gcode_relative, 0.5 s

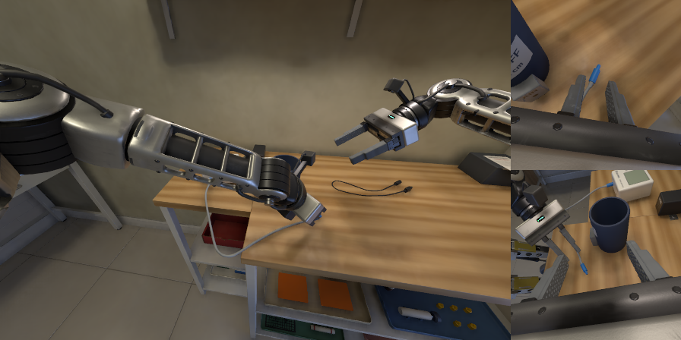R 451 -320 195, 17 80 -57, 98 -20 0, 82. L 389 -214 65, 24 -61 -76, -93 -37 0, 29. Base. Head -12 35. Camera 126 -18 400, 80 -16 -58, -20 -98 0

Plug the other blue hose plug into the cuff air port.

T2 G91 G1 X6.3 Y-15.9 Z-23.9 A-0.6 B-0.4 C0.0 S29.1
